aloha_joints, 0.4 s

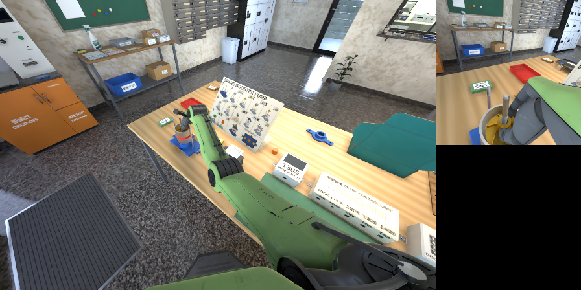R joints 53 -18 47 -57 27, 743 90 140, 8 47 -88, 99 -12 2, 7, tips 14 31 124, 15 63 125, 7 45 63, -10 44 56. Torso joints 719. Base. Head -8 48. Camera 128 -11 653, 66 -9 -74, -14 -99 0
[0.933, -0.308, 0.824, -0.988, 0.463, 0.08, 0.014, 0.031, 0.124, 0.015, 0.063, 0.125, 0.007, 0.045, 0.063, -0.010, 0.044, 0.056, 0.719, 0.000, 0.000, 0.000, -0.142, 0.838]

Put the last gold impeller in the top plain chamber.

[0.933, -0.308, 0.824, -0.989, 0.464, 0.15, 0.014, 0.026, 0.124, 0.015, 0.068, 0.125, 0.006, 0.045, 0.064, -0.010, 0.044, 0.056, 0.719, 0.000, 0.000, 0.000, -0.144, 0.840]
